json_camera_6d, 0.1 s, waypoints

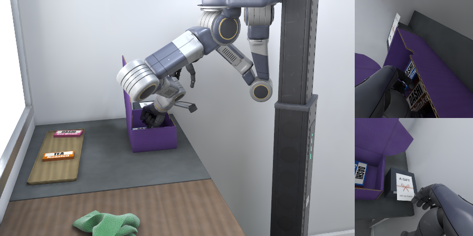R 25 -141 1838, 3 95 32, -94 -9 34, 60, tips 15 9 125, 21 84 126, 4 85 125, -12 85 122, -27 87 109. L -108 58 1665, -42 89 20, 19 30 -93, 30, tips 15 -16 124, 15 -77 125, 6 -45 62, -10 -42 56, -22 -42 51. Base. Camera 610, -3 -95 -31
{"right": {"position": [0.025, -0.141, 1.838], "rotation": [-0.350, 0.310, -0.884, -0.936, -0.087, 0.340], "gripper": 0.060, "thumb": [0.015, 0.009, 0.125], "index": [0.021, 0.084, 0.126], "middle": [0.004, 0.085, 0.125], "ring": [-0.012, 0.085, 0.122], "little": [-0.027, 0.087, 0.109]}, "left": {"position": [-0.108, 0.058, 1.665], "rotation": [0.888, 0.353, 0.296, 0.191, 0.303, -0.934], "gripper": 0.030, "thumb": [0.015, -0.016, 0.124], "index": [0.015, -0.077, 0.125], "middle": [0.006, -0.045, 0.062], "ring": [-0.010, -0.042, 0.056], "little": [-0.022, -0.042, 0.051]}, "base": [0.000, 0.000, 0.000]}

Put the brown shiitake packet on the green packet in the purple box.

{"right": {"position": [0.025, -0.141, 1.837], "rotation": [-0.358, 0.305, -0.882, -0.933, -0.084, 0.350], "gripper": 0.060, "thumb": [0.015, 0.010, 0.124], "index": [0.021, 0.084, 0.126], "middle": [0.004, 0.084, 0.125], "ring": [-0.012, 0.085, 0.122], "little": [-0.028, 0.087, 0.109]}, "left": {"position": [-0.108, 0.063, 1.667], "rotation": [0.888, 0.353, 0.296, 0.190, 0.304, -0.933], "gripper": 0.015, "thumb": [0.016, -0.027, 0.123], "index": [0.016, -0.065, 0.124], "middle": [0.006, -0.045, 0.063], "ring": [-0.010, -0.042, 0.056], "little": [-0.022, -0.042, 0.051]}, "base": [0.000, 0.000, 0.001]}
